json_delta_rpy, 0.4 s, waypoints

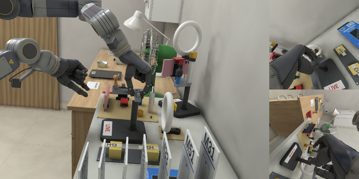R 449 61 149, 74 19 -64, -25 97 0, 22, tips 15 21 125, 16 73 126, 6 43 74, -10 40 66, -21 39 59. L 620 79 162, 0 0 -100, -97 -26 0, 12, tips 16 -33 124, 24 -60 125, 7 -61 125, -10 -43 56, -22 -42 51. Camera 734 -658 453, -15 92 -35, 98 20 9

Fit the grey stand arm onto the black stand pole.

{"right": {"position": {"x": 0.2, "y": -0.3, "z": 0.1}, "grip": 0.24, "thumb": {"thumb_x": 0.1, "thumb_y": -0.2, "thumb_z": 0.0}, "index": {"index_x": -0.1, "index_y": -0.3, "index_z": -0.1}, "middle": {"middle_x": 0.0, "middle_y": 0.0, "middle_z": 0.1}, "ring": {"ring_x": 0.1, "ring_y": 0.1, "ring_z": -0.3}, "little": {"little_x": 0.5, "little_y": 0.0, "little_z": 0.8}}, "left": {"position": {"x": -0.6, "y": 0.6, "z": -9.7}, "grip": 0.00, "thumb": {"thumb_x": 3.8, "thumb_y": -25.3, "thumb_z": -10.1}, "index": {"index_x": -2.4, "index_y": 14.1, "index_z": -5.6}, "middle": {"middle_x": -1.1, "middle_y": 11.0, "middle_z": -5.6}, "ring": {"ring_x": -0.1, "ring_y": -0.2, "ring_z": -0.1}, "little": {"little_x": 0.7, "little_y": 0.8, "little_z": 0.7}}}
